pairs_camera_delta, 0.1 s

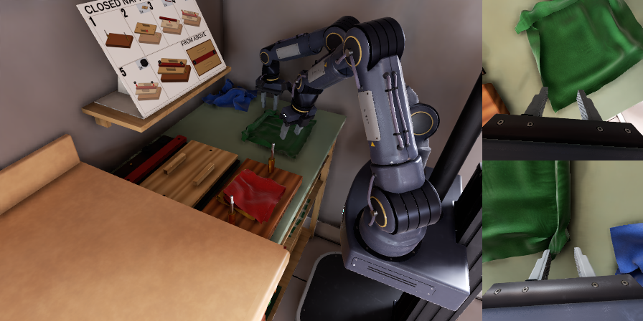R 121 -232 1356, 3 76 65, -90 -26 35, 40. L 171 -96 1115, -15 60 78, 88 -29 39, 51. Base. Camera 680, 1 -79 -61

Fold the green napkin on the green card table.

R: position x=+1 y=-25 z=-17 rotation rx=+0.1 ry=+0.1 rz=+0.1 | L: position x=+0 y=+0 z=+0
